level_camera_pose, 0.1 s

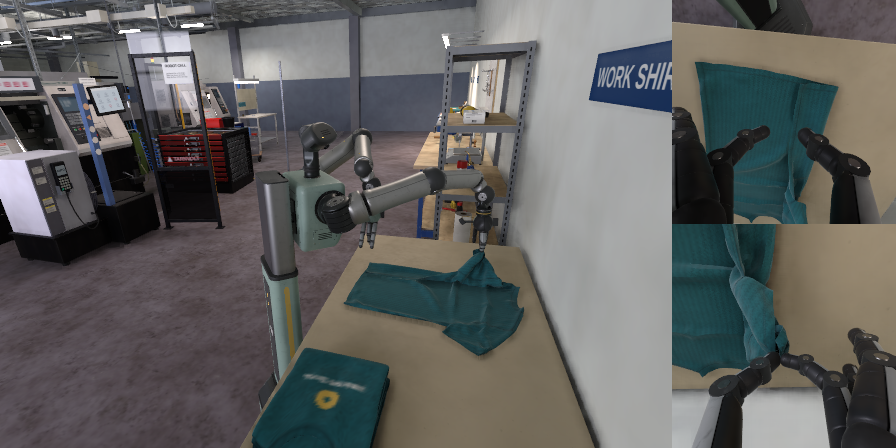R 600 670 1382, 5 100 -2, 25 1 97, 0, tips 0 -12 143, 23 78 145, 0 3 141, -23 78 145. L 130 618 1396, 0 100 0, 29 0 96, 32, tips 0 25 145, 23 -101 131, 0 -24 147, -23 -103 129. Base. Camera 822, -1 36 93, 100 3 0
R650667596505600498525501597000t500500500i500500500m500500500r500500500 L533655599500600500529500596032t500500500i500500500m500500500r500500500 B500500500

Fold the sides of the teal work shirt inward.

R651665600509599493524505597000t500526485m500470479 L532655599500600500529500596032i500498498
